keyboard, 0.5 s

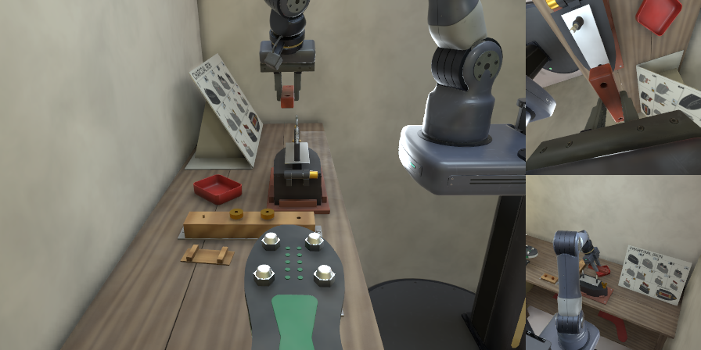R 50 184 866, 3 91 42, -100 -1 8, 27. Base. Camera 412, -1 40 92, 100 4 0

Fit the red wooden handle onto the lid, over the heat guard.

> a6 f9 s23 x27
